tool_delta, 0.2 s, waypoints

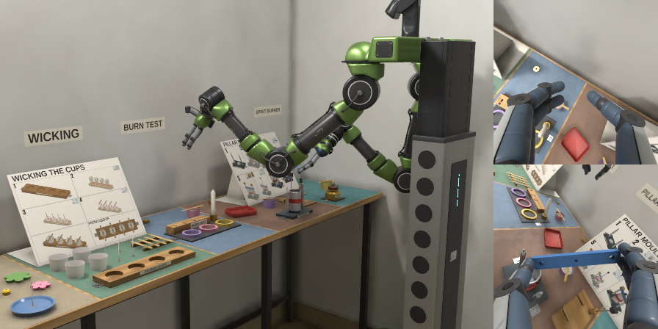R 199 404 2277, -91 41 2, -24 -58 78, 124, tips 0 -71 147, 12 70 147, -12 70 147. L -223 335 2220, -51 83 22, 26 -9 96, 33, tips 0 25 146, 12 -25 147, -12 -24 147. Base. Camera 1426, 0 19 98, 100 0 0

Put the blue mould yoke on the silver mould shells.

R515476503512488566485t500515504i500487503m500488503 L526557508515446473499t500500500i500500500m500500500 B500500500
